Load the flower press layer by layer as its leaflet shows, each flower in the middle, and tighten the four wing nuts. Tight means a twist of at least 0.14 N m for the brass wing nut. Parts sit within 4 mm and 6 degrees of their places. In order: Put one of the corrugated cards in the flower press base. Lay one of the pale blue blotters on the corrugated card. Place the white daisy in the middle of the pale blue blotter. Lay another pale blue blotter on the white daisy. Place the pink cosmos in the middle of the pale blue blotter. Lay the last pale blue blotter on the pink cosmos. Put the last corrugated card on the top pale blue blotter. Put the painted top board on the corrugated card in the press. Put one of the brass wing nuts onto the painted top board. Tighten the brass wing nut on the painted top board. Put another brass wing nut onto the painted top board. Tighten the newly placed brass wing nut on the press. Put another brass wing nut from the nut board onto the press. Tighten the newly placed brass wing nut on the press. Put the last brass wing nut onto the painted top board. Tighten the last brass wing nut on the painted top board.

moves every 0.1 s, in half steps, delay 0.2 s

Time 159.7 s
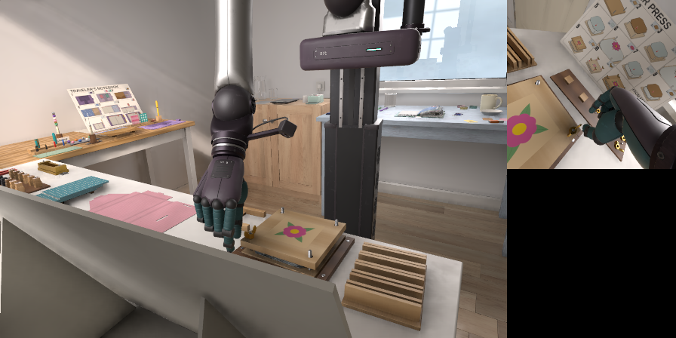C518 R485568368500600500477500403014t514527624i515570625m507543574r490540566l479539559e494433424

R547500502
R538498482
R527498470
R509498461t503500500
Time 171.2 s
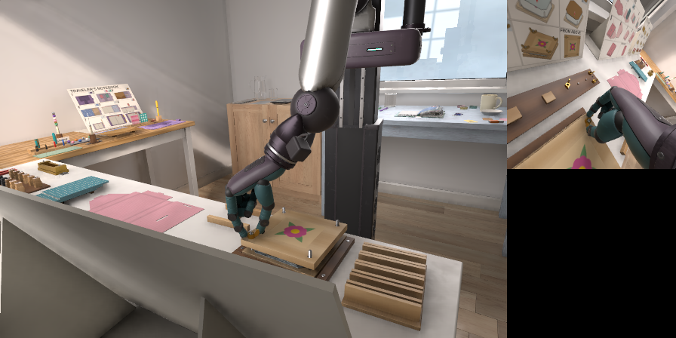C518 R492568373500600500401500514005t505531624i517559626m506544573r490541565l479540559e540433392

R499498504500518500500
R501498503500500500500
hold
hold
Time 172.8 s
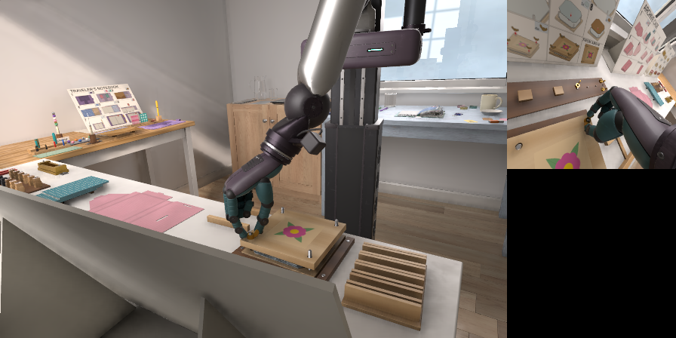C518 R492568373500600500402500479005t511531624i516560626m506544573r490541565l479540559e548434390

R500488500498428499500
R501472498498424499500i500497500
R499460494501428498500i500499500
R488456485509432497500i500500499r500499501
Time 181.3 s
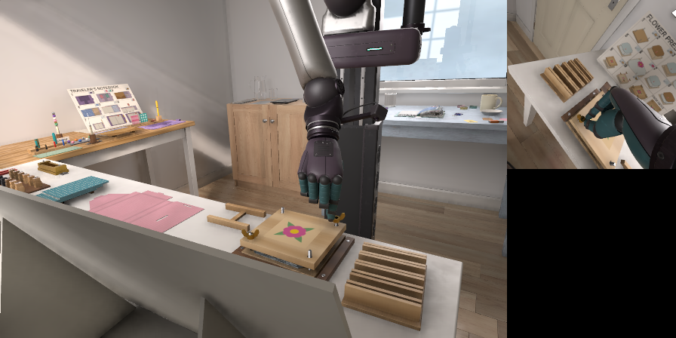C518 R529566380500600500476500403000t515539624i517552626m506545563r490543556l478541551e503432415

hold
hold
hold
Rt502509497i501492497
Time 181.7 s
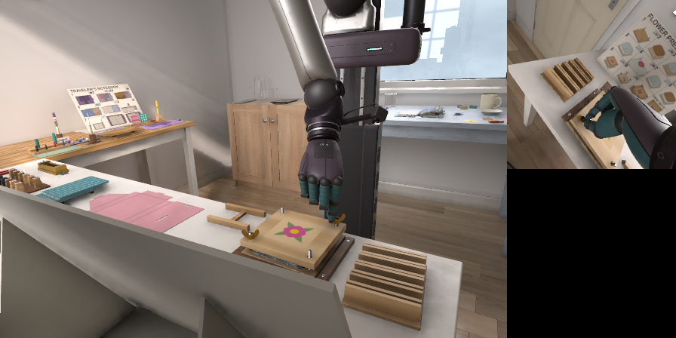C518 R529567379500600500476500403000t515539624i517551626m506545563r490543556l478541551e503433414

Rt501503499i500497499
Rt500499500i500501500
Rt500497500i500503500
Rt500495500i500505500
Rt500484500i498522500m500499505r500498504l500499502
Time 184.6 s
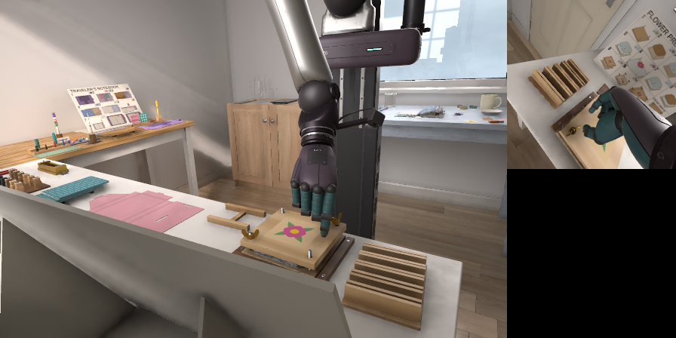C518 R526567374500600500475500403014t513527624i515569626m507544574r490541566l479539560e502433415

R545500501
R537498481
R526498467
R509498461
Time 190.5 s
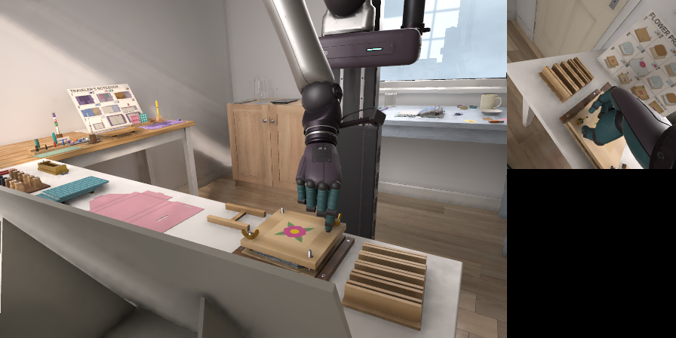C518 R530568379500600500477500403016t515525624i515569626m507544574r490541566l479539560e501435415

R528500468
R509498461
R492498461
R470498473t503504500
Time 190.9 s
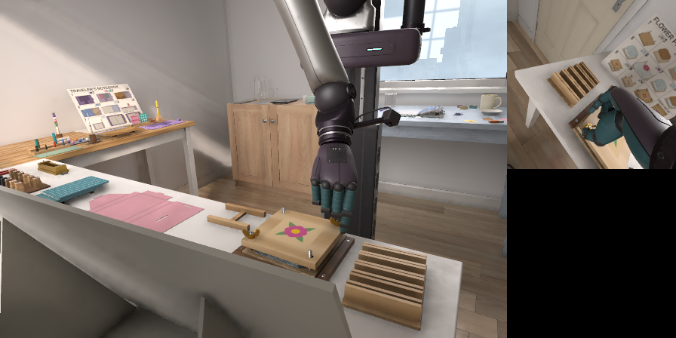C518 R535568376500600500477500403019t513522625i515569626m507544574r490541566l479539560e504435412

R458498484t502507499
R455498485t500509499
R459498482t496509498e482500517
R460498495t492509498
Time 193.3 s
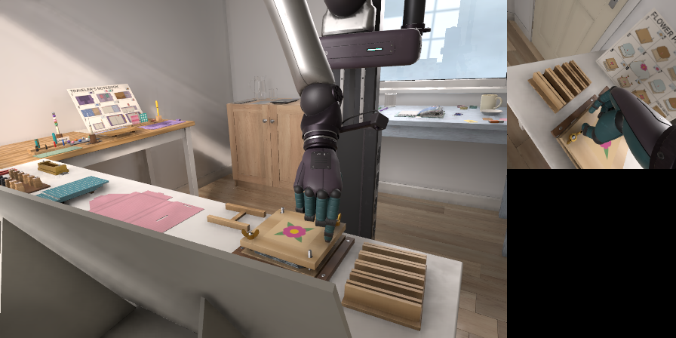C518 R526568371500600500477500403011t516530623i515569626m507544574r490541566l479539560e502434414

hold
hold
hold
hold
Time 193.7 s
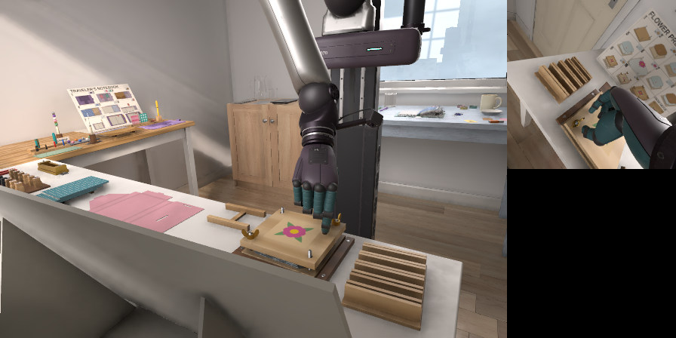C518 R526568377500600500477500403016t515525624i515569626m507544574r490541566l479539560e499435417

R501498503
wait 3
R512500510
R527500518
R540500512
R545500501
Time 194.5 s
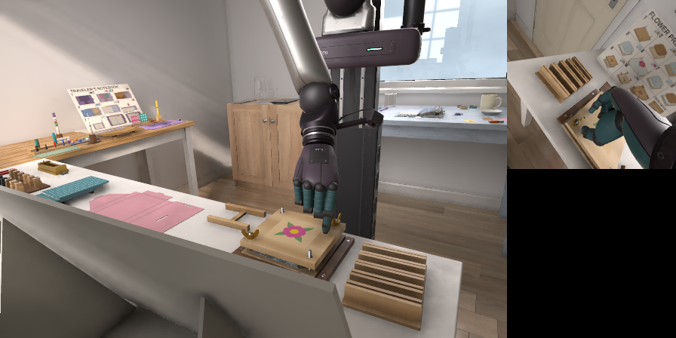C518 R528568378500600500477500403017t515525624i515569626m507544574r490541566l479539560e499435417

R538500482
R525500469
R509498461
R492498461t503502500
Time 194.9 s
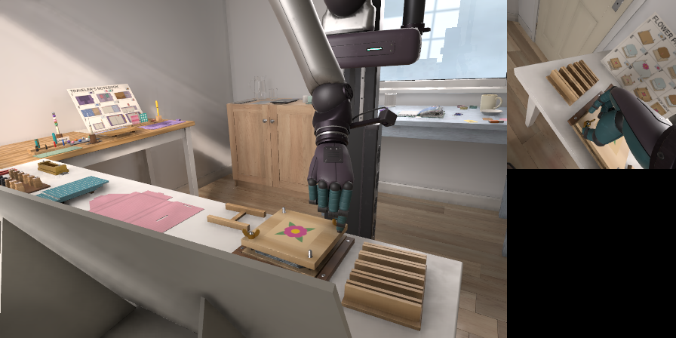C518 R534568377500600500477500403018t513523624i515569626m507544574r490541566l479539560e502436413

R471498471t504505500
R457498481t503509499
R455498485t500511499
R459498482t495512498
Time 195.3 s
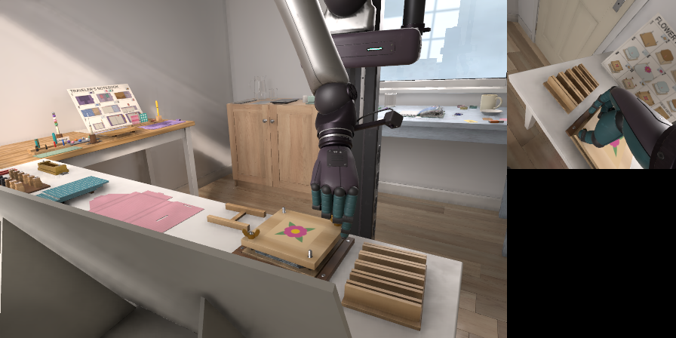C518 R533568372501600501477501403026t519516625i515569626m507544574r490541566l479539560e505435411

R462498496t492511498e480502520
R466498516t491509498
R484498539t495501500
R503498550t498496501
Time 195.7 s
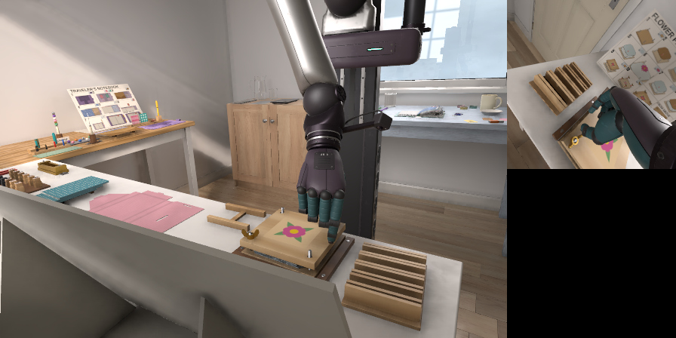C518 R526568370500600500477500403013t517529624i515569626m507544574r490541566l479539560e503435413

R521500548t500495501
R534502539t501496501
R542500520
R545500501
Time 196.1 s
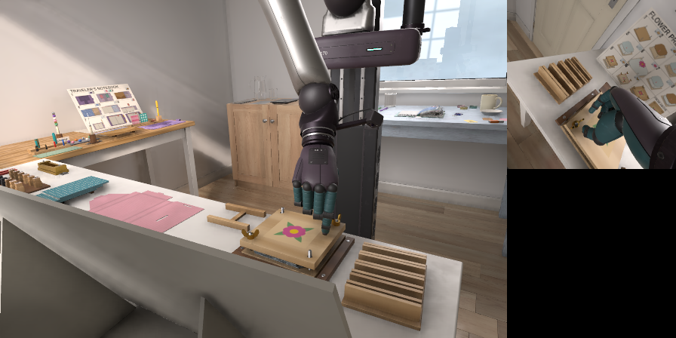C518 R527568377500600500477500403015t514526624i515569626m507544574r490541566l479539560e499435417

R538498482
R528498468
R509498461
R493498460
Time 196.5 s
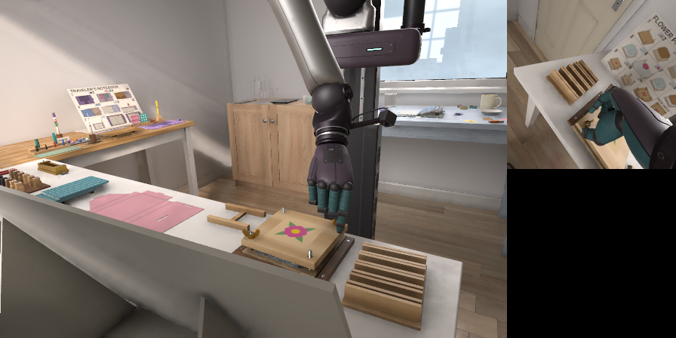C518 R534568377500600500477500403018t513523625i515569626m507544574r490541566l479539560e502436414

R471498471t504505499
R456498483t503509499e480498520
R455498485t500512498e480500520
R459498482t495512498e486500514
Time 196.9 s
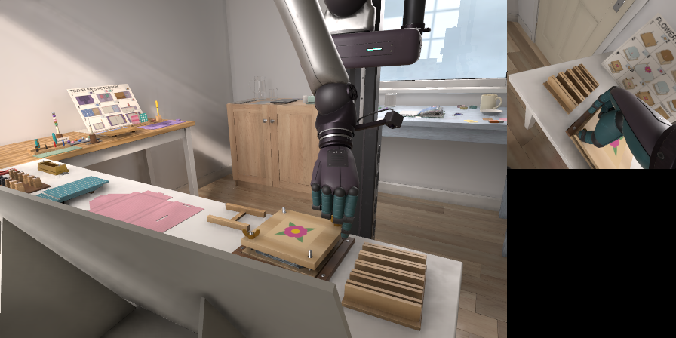C518 R533568372501600501477501403025t519516625i515569626m507544574r490541566l479539560e505435411

R463498495t492511498e485500516
R466498516t491508498
R485498541t496500500
R503498550497496501500t498496501
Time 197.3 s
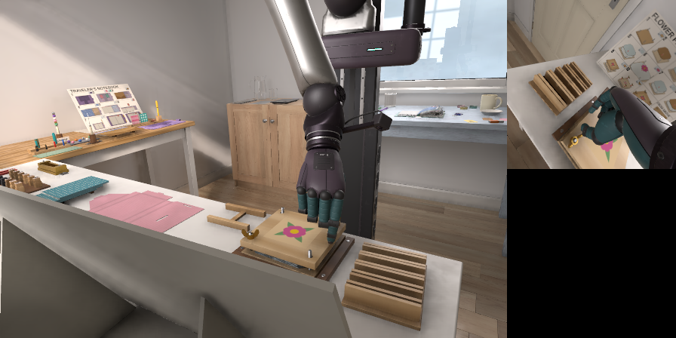C518 R526568370500600500477500403012t517529623i515569626m507544574r490541566l479539560e502435414

R517500543499472502500t500494502
R522500532500446500500t501496501
R524500521500426500500
R524498518500418500500
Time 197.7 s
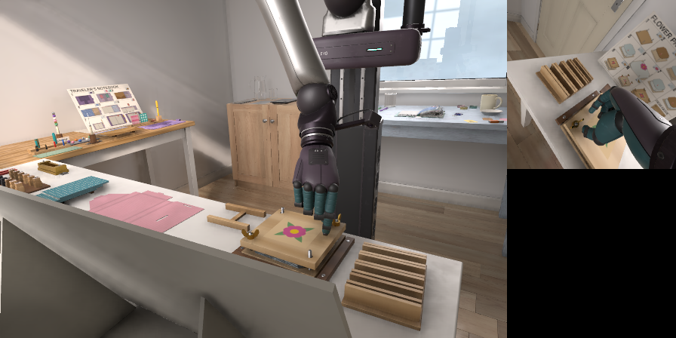C518 R527568376500600500485500401016t514525624i515569626m507544574r490541566l479539560e498435418

R522498517500426500500
R517498514500442500500t500506500i500494500
R511500509500464500500
Rt500506500i500494500
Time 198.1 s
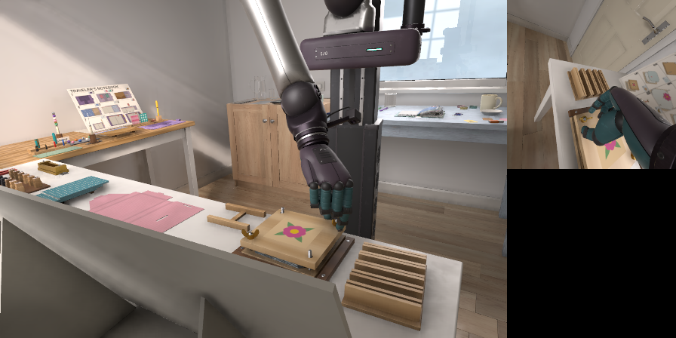C518 R531568379499600500531500405015t515526625i515568626m507544574r490541566l479539560e490437428

Rt500505500i501495500
Rt500504499i501494499l500500499
Rt500502500i500498500l500501500
hold
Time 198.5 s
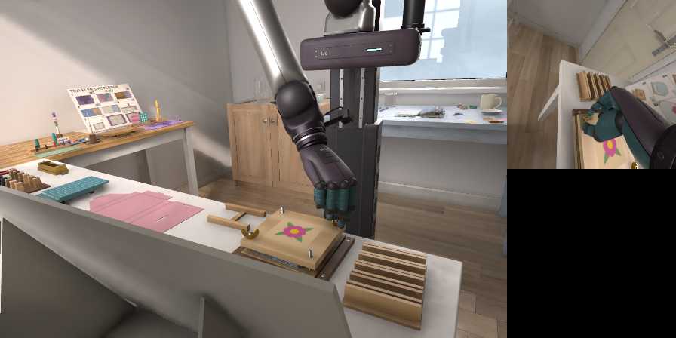C518 R532568380499600500538500408005t515532625i516561626m507544574r490541566l479539560e489438430

hold
hold
Rl500499500
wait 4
R502498501500520500500
R502498501500542500500e531488460
R503498499500568500500
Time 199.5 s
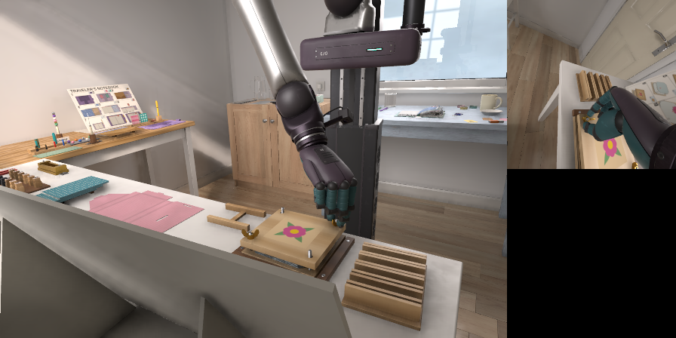C518 R532568380500600500538500408003t515533625i515560626m507544574r490541566l479539560e489438430

R499500502500586500500
R499498502500598500500
R498500503501602503500
R498500503501602503500e547522443
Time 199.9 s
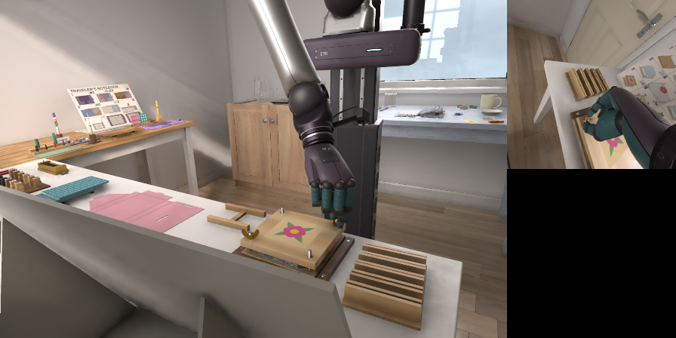C518 R532568379501600500507500400004t515533625i515560626m507544574r490541566l479539560e495436422

R499500504501600503500
R499500504501590503500t502502499
R502500504502580501500i500500499
R501498503502570501500t502503499
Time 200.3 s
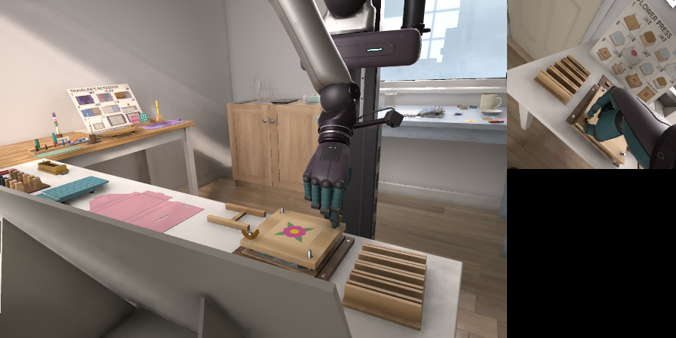C518 R532568379501600499452500412005t514532625i515560626m507544574r490541566l479539560e502439413

R501498503500562500500
R501498503500556500500e508522488
R501498503500552500500t504506499i500494499m500500499r500500499l500500499
R501498503500550500500t504510497i501490497m500500497r500500497l501500497
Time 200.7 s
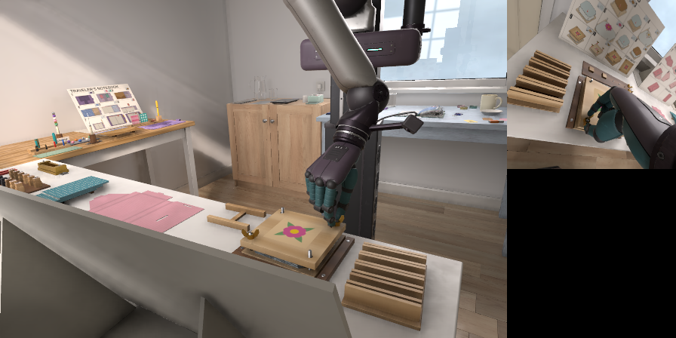C518 R532568380500600500417500444005t512532624i516561625m507544574r490541566l479539560e506444407

R501498503502548501500t505512497i501488496
R501498503502540501500i501490497m500500497r500500497l501501497
R499498504500530500500t507510498m500500497r500500497l501501497
R499498504500522500500m500500497
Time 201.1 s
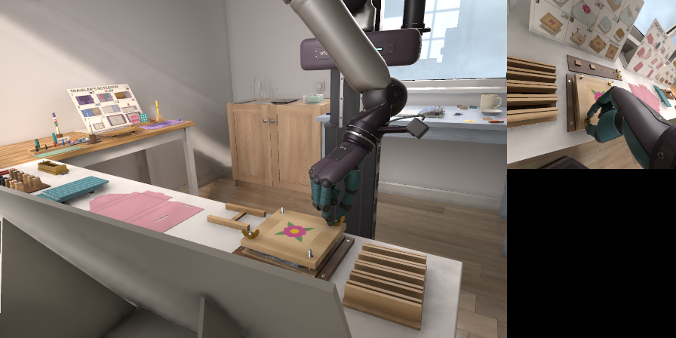C518 R532568380500600500406500466003t509533624i516559625m507544571r490541563l479539557e507446406

R498498503500518500500i500493498m500500497r500500497l500500498
R499498502500518500500t508508499i500494498m500500497l500500498
R499498502500518500500t508506500i500496499m500500497r500501498l500501498
R499498502500518500500t508505499i500497499m500500499l500501500e497510501
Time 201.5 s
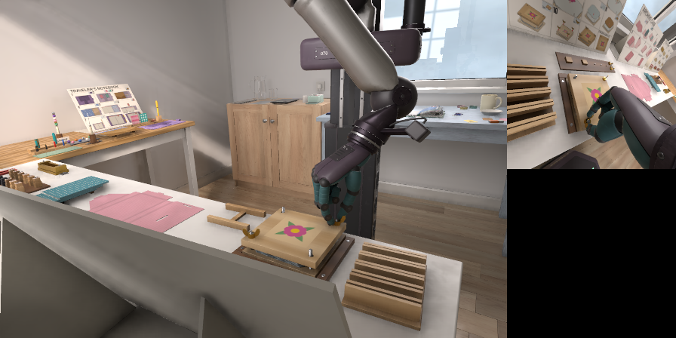C518 R532568380500600500402500481003t507533624i517559625m507544567r490541560l479540554e508448406

R501498503500518500500t508505500i499498500m500500501r499501501
R501498503500518500500t508504500i499499500m500500503r499500502l500500502
R501500503500518500500m500500504r500500503l500499503
R501500503500516500500t508503500i499499499r500499503
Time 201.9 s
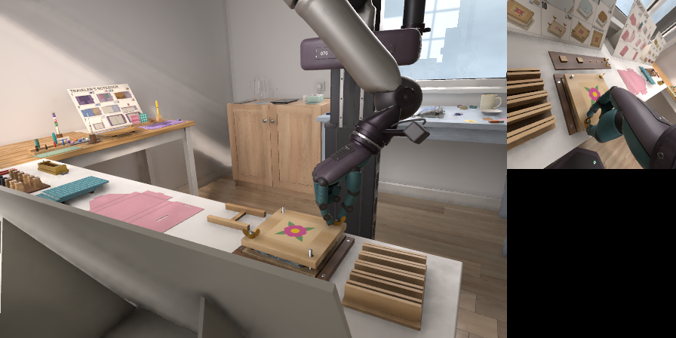C518 R532568380500600500400500490005t507532624i517560626m507544566r490541559l479541553e507449406

R499500502500518500500t508502500m500500503l500499502
R499498502500528500500r500500502l500500502
R499498502500500500500i499500500r500500502
Rm499500501
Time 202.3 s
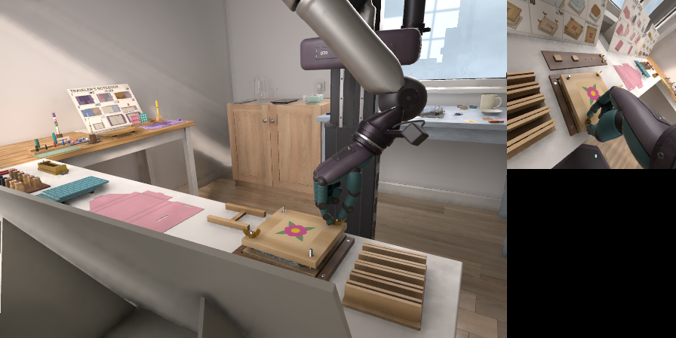C518 R532568380500600500400500500003t506533623i517559625m507544571r490540562l478539557e507450405

hold
Rt510502501
hold
hold
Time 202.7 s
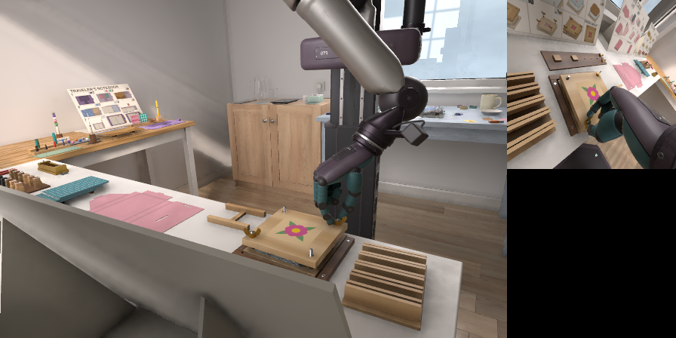C518 R532568380500600500400500497003t505533623i517558625m506544572r490541564l478540558e508450405

R501500503500496500500m500500501
R501500503500484500500i499501500l501500501
R501500503500464500500r500500501
R499498502500440500500e496476507
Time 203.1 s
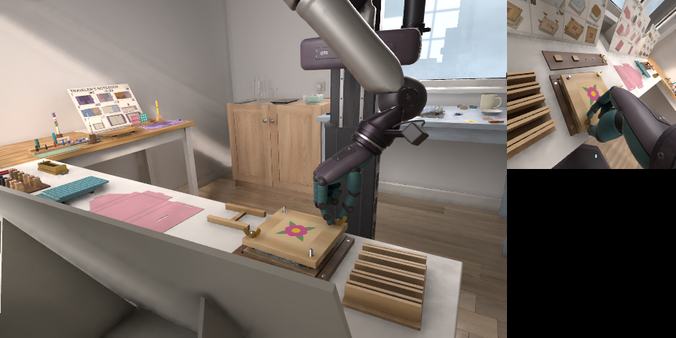C518 R532568380500600500400500496004t505532624i517558625m506544572r490541564l478540558e508450405

R499498502500420500500t508503500i499499500
R499498502500410500500
R499496502499406502500
R499490502499408502500e482456524
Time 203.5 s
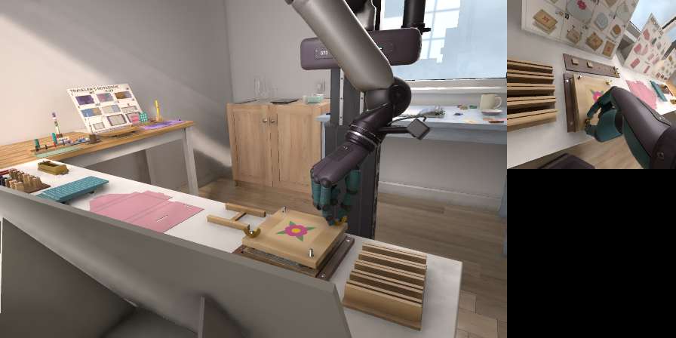C518 R532568380500600500408500462005t510531625i516558625m506544573r490541565l479540559e507446406

R496476502500416500500t503503499i500502500m500500502r500500501l500499501e478448533
R489456502500430500500i499503500
R464448500500450500500t501499500m500500501
R428450496
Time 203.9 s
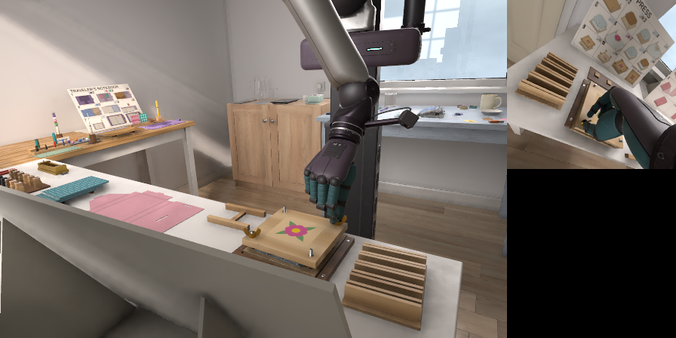C518 R532566379500600500438500422002t515534624i516559625m506544574r490540566l479539559e505439409

R388464491498494499500i500501500
R354480485498508499500
R335494485498516499500e454482566
R328504485500520500500e457498558
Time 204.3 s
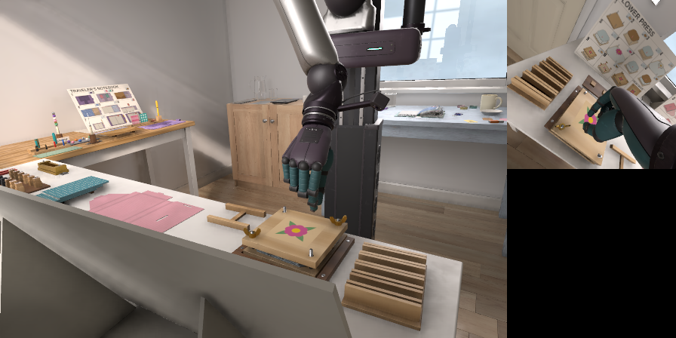C518 R519559378500600500451500413004t515533624i516560625m506544575r490540566l479539560e501427418

R328510485500520500500
R326516483500520500500
R325518482500520500500
R327520482500520500500
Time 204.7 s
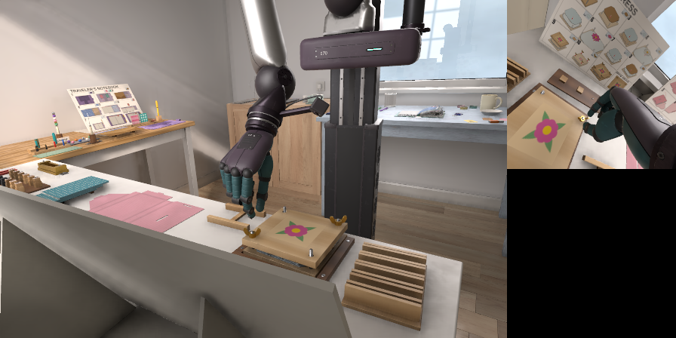C518 R491560376500600500442500419004t515533624i516560625m506544575r490540566l479539560e494425429

R331524484499520502500
R335526485499520502500
R360526487499518502500
R394522490499514502500
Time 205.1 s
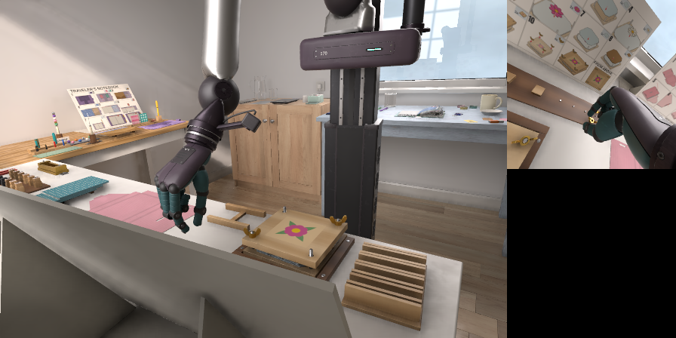C518 R462564373500600500433500426004t515533624i516560625m506544575r490540566l479539560e490431432

R437516494
R471508497499504502500
hold
hold
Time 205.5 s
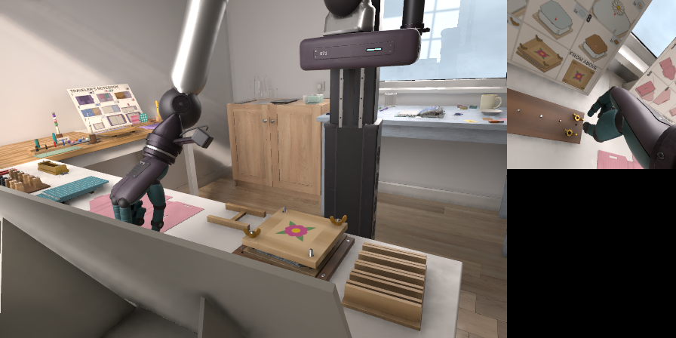C518 R445568372500600500428500431004t515533624i516560625m506544575r490540566l479539560e488439430

hold
hold
R502498501
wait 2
R503506499
R502516497500498500500
R504530493
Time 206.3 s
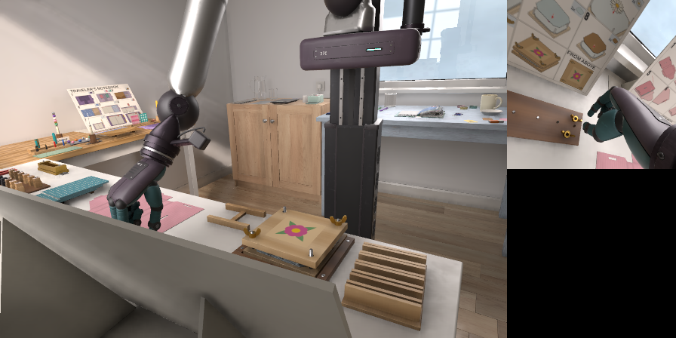C518 R444568372500600500427500431004t515533624i516560625m506544575r490540566l479539560e488440430

R504538493501496498500
R505534496
R503524499
R502512501
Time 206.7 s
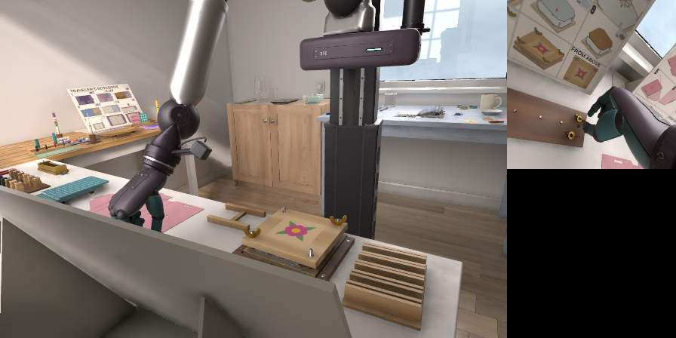C518 R445573371500600500428500430004t515533624i516560625m506544575r490540566l479539560e488444429

hold
hold
hold
Rt500505500i500497500
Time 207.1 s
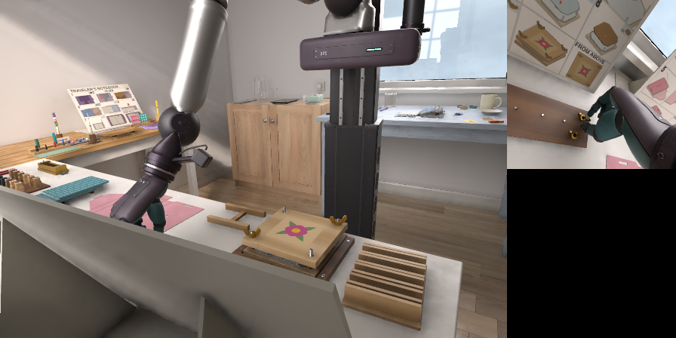C518 R445575371501600500429501430004t515533624i516560625m506544575r490540566l479539560e487447429

hold
Rt500501500i500497500
Rt500498500i500497501
Ri500497501
Ri501495500
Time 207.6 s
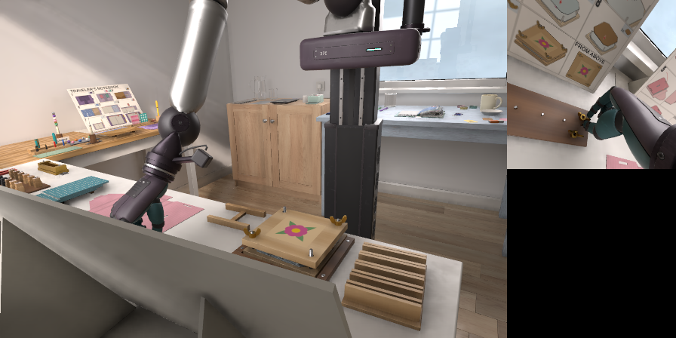C518 R445575371501600500429501430000t515535624i516557625m506544574r490540566l479539560e487447429

Rt501503500i501496499
Rt501508498i501493497m500500498r500500499l500501499
Rt500506500i500498500m501500500r500499500l500501500
R506490502t500502500i500499500
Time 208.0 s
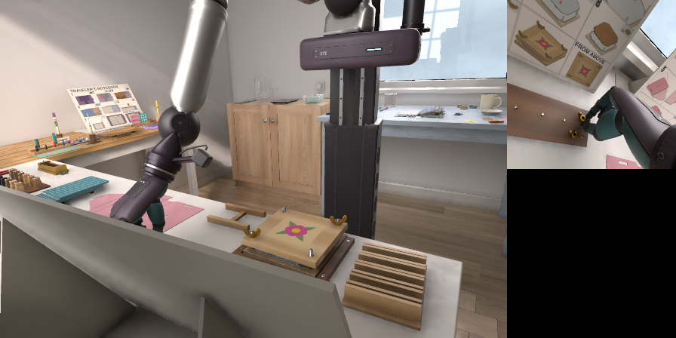C518 R445575371501600500429501430000t515536624i517552625m506544574r490540566l479539559e487447429

R516478498499498502500t501505499i501494498m500500499r500500499l500500499
R542464494499490502500t501508497i502490496m500500497r500500497l501500497
R574456486500482500500t501506497i501493497
R611456480500474500500t501505499i501495499m500500497r500500497l501500498e508448506
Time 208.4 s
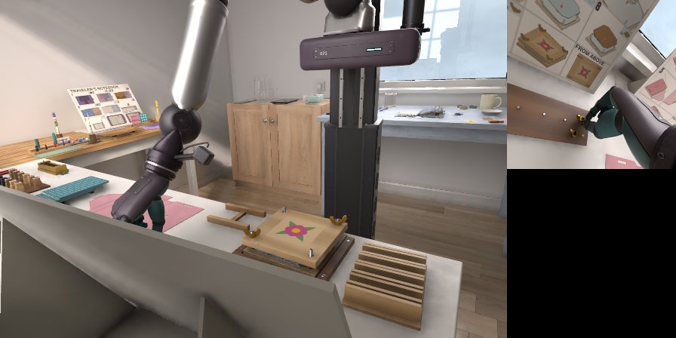C518 R446574371500600500429500429000t515537625i517551625m507544573r490540565l478540559e487446429

R639458474500466500500t501505499m500500497r500500497l500500498
R657464472500464500500m500500497l500500498
R661466470500462500500t501506498i501494498m500500497r500501498l500501498
R664468469500462500500t501507498i501493498
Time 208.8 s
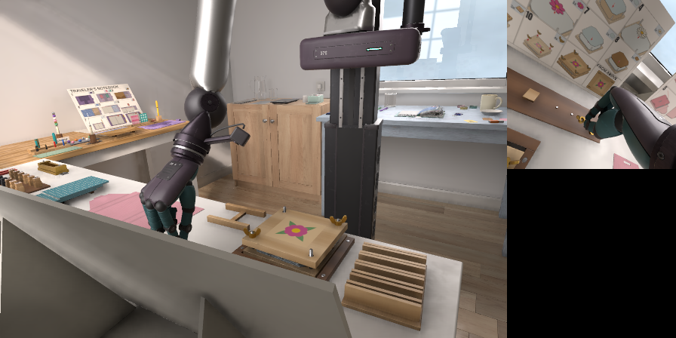C518 R467566366500600500443500418000t515537625i517551625m507544569r490540561l479540555e490436430

R663470471500462500500t501509497i501492497m500500497r500501498l500501498
R659472473499462497500t501505498i500496498m500500498
R651476475499464497500t501506498m500501500r499501499
R621482480501472498500t502508498m500500501l500500501
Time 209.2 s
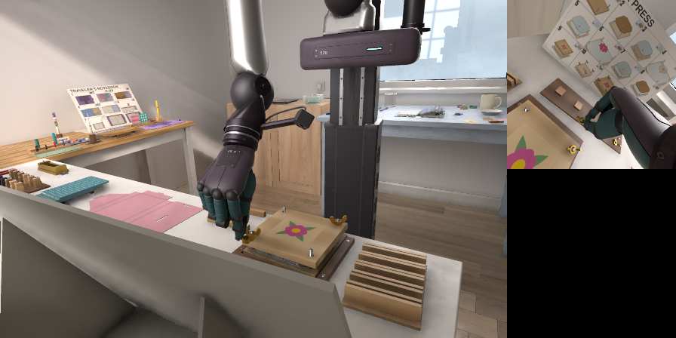C518 R491562361499600500459500409000t515536625i517549625m507544566r490541559l479541553e494431425

R589486485500480500500i500499500r500501501e527492474
R553492492500488500500e513498487
Re502502497
Rt501506498i501496498m500500501
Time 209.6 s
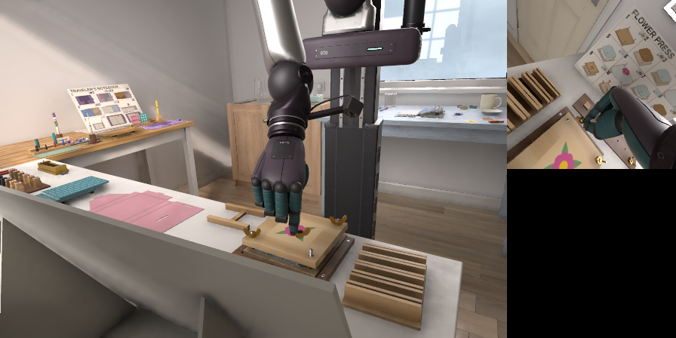C518 R510559357500600500474500403000t515536625i517550625m507544566r490542559l478541554e501427419

hold
hold
hold
hold
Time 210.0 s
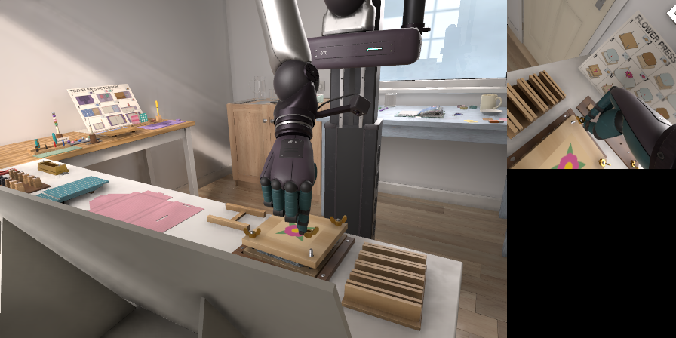C518 R512559357500600500476500403000t515536625i517549625m507544567r490542559l478541554e501427419

Rt502508498i500499500
hold
hold
R502506501
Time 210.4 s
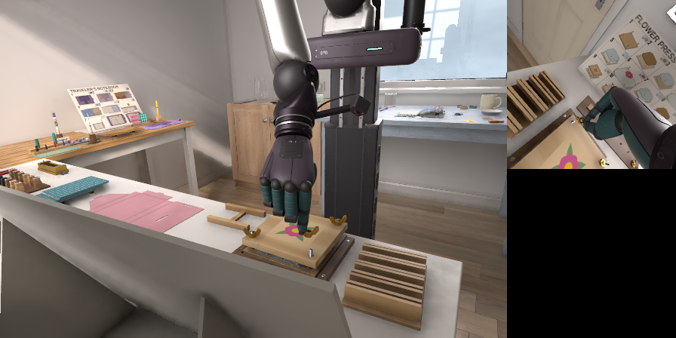C518 R512559357500600500476500403000t515536625i517550625m507544567r490542559l478541554e501427419

R503516499t501505498i500495498
R504526498500502500500
R504530498
R502526497
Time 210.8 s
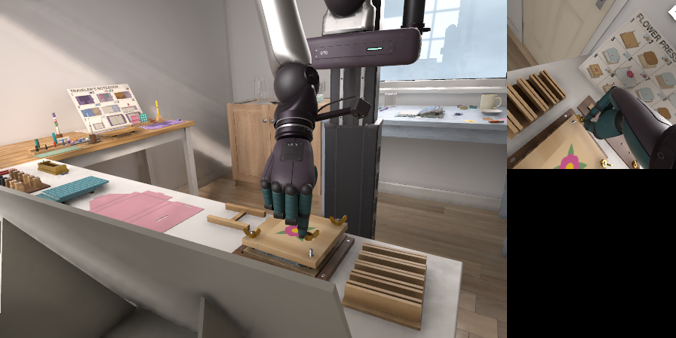C518 R512560356500600500476500403000t515537624i517551625m507544567r490542559l478541554e501428419

R501520498
R502512501
R503508502
R502504501
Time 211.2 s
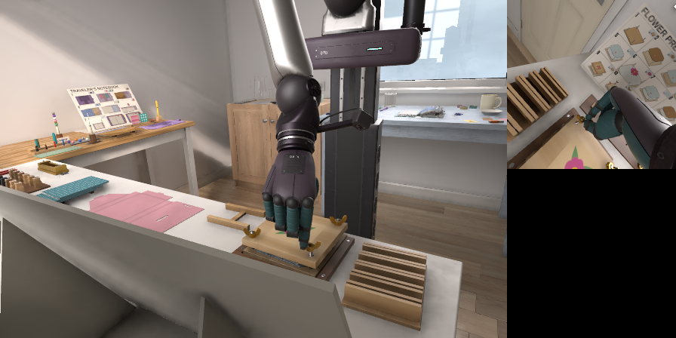C518 R513565356500600500475500403000t515537624i517551625m507544567r490542559l478541554e500432417

R500500500
R497500501
R496500502
R498500506
